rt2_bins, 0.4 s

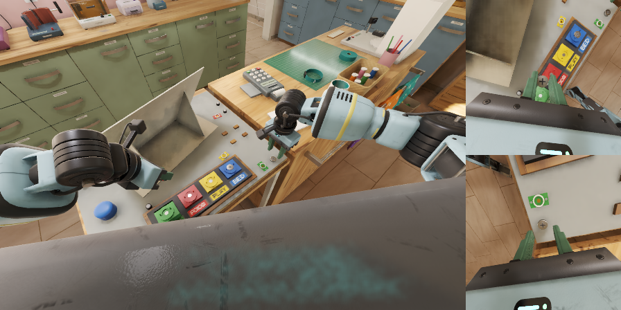R 473 -230 73, 0 1 -100, 86 51 1, 39. L 371 135 184, 35 -28 -89, -63 -78 0, 23. Base. Head -9 54. Camera 106 -11 597, 58 -9 -81, -16 -99 0

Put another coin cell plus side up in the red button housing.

0 128 128 128 128 128 128 165 122 99 71 120 119 127 220 128 128 128 128 128
